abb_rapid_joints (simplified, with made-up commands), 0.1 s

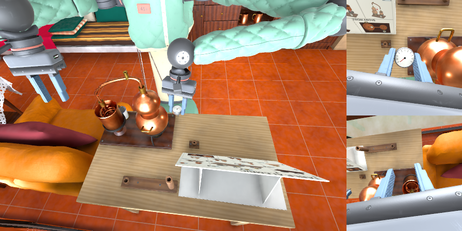R joints 90 53 -72 119 -99 97 63, 720 -218 444, 33 1 -94, 3 -100 0, 42. L joints 91 49 -95 130 -110 78 67, 639 112 265, 31 -11 -94, -30 -95 1, 36. Torso joints 707. Camera 1022 148 762, -58 -8 -81, -3 100 -8
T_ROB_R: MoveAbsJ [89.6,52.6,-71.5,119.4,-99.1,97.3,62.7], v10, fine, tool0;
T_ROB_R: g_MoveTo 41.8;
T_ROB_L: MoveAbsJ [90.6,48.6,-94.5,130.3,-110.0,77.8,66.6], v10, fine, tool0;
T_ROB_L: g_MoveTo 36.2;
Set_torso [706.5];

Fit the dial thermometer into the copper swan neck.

T_ROB_R: MoveAbsJ [89.0,53.8,-71.7,117.6,-100.3,96.2,61.0], v200, fine, tool0;
T_ROB_L: MoveAbsJ [93.9,45.8,-92.0,130.7,-105.4,80.2,68.5], v400, fine, tool0;
T_ROB_L: g_MoveTo 27.5;
Set_torso [709.6];
